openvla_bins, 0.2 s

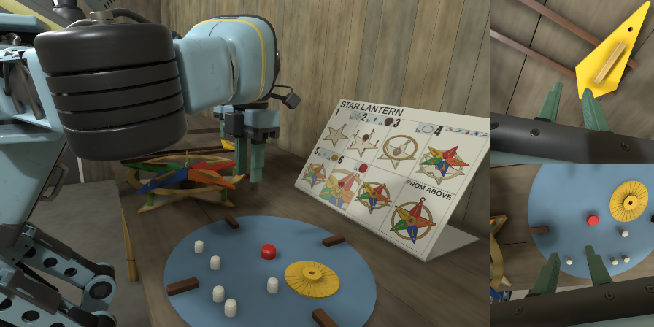R 6 16 559, -2 96 29, 57 25 -78, 38. L -78 -124 1255, -4 96 29, 74 -17 65, 31. Base. Camera 338, 3 -95 -30

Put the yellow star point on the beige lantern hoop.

128 128 128 128 128 128 88 136 120 157 128 158 138 71 128 128 128
